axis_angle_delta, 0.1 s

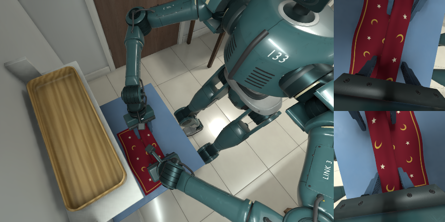R 462 -49 794, 3 37 -93, 100 0 4, 47. L 461 89 797, -2 -37 -93, -100 -1 3, 67. Base. Camera 528 186 1503, -26 -35 -90, -87 49 5

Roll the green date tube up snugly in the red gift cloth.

right position: 0.1 0.1 0.0; rotation: 0.01 1.00 0.00 10.3; gripper: 3.7
left position: 0.0 0.0 -0.1; rotation: 0.03 -1.00 0.00 9.7
base: 0.0 0.0 0.0
